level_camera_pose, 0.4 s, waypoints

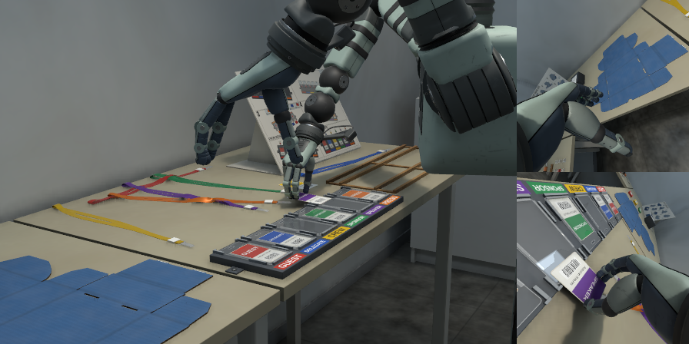R 85 398 1416, -3 100 2, -57 -1 -82, 39, tips 12 13 104, 20 64 105, 6 66 105, -8 36 47. L -11 157 716, 0 100 0, 98 0 -20, 81, tips 13 10 103, 18 -89 104, 3 -90 105, -11 -90 102. Base. Camera 427, 0 24 97, 100 2 0
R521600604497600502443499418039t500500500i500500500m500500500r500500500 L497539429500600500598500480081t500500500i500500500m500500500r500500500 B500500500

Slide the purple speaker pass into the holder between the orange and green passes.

R525600602497600502443499418025t502513498i499495499m500495499
